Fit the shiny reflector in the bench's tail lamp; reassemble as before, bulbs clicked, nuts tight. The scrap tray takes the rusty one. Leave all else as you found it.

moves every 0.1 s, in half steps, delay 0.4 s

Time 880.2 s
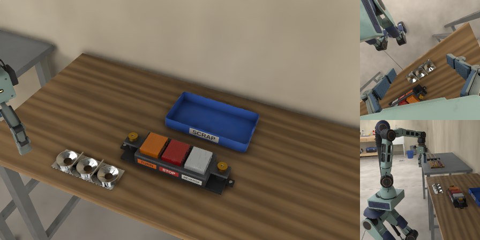C543 R407644390501600500430500572138e432565307

hold
R500496500
R500486500e500486500
R500470500e500468500
R500458500e500458500
R500450500e500458500
R500450500e500458500
R500452500e500458500
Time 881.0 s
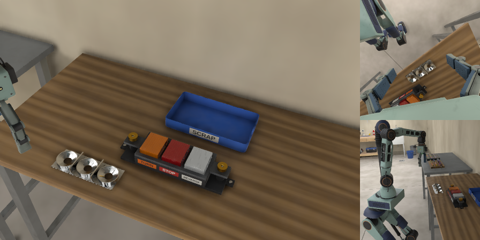C543 R407641390501600500430500572138e432562307

R500458500e500458500
R500460500e500458500
R500462500e500458500
R500460500e500458500
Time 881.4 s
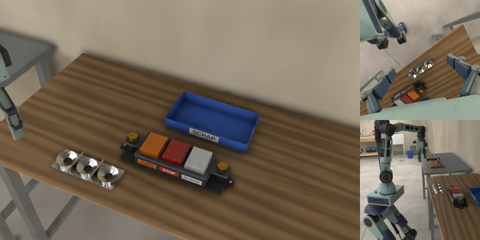C543 R407630390501600500430500572138e432553306

R500460500e500458500
R500458500e500458500
R500458500e500458500
R500466500e500460500
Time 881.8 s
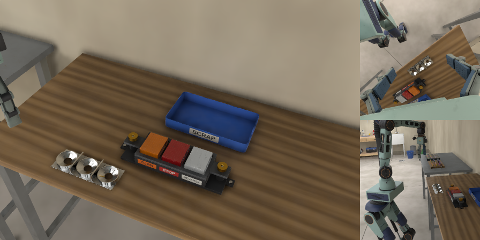C543 R407622390500600500430500572138e432546307

R500480500e499468502
Re500484500
hold
hold
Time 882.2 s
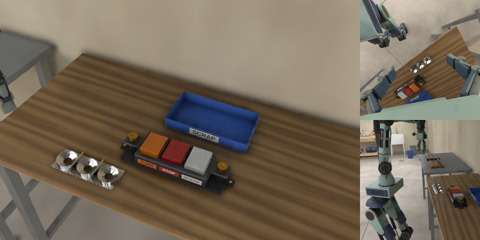C543 R407613390500600500430500572138e432535307

hold
hold
hold
hold
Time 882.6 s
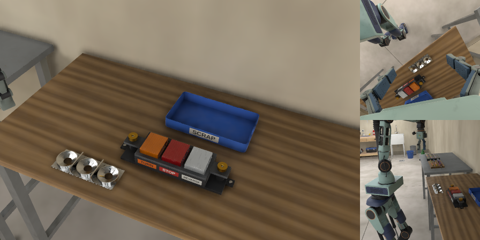C543 R407612390500600500430500572138e432533307

hold
Re510500503
hold
Re512500501
hold
R500498500
hold
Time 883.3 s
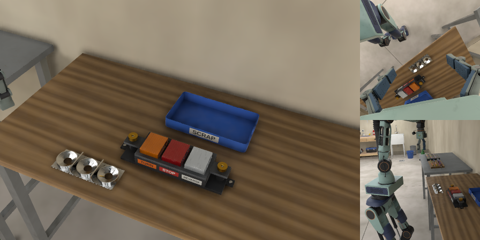C543 R407612390501600500430500572138e433533307

hold
hold
B502500505
B508502517
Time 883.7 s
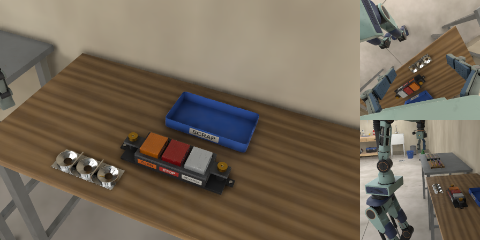C543 R407612390501600500430501572138e435533307

B516504533
B523505548
B528506560
B531508567
B532509569
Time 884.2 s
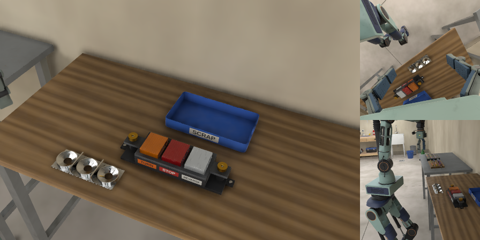C543 R405612390501600500428500569138e435533309

B530508566
B527507559
B523505550
B517504535
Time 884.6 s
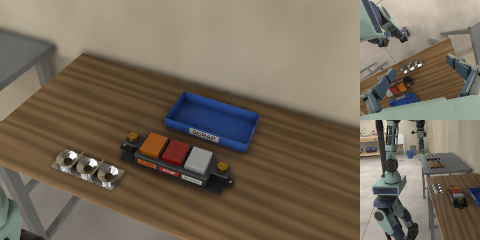C543 R393612396501600500416501555138e437533320

B509502520
hold
R501500498
hold
